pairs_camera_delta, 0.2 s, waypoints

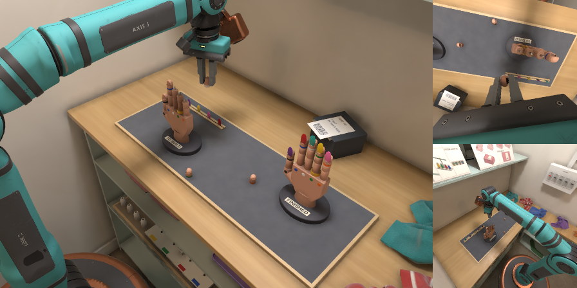R -24 -170 988, 1 76 65, -92 -25 31, 17. Camera 1604, 0 -75 -66

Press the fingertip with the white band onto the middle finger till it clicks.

position x=-33 y=-14 z=-7 rotation rx=-0.1 ry=-19.6 rz=-16.4 grip=-17
